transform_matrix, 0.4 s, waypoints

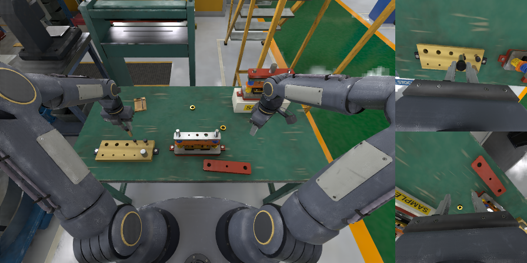R 437 -245 202, 0 0 -100, -71 71 0, 51. L 474 320 155, 0 0 -100, 0 -100 0, 23. Base. Head 0 56. Camera 44 0 766, 56 0 -83, 0 -100 0
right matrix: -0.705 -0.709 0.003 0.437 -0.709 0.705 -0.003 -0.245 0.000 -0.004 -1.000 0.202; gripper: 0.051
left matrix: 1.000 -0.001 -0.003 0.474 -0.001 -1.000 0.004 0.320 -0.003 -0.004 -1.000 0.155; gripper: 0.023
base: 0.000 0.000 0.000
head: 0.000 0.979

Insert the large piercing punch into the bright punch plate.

right matrix: -0.705 -0.709 0.003 0.437 -0.709 0.705 -0.002 -0.246 -0.001 -0.004 -1.000 0.202
left matrix: 1.000 -0.001 -0.002 0.506 -0.001 -1.000 0.003 0.176 -0.002 -0.003 -1.000 0.188; gripper: 0.000
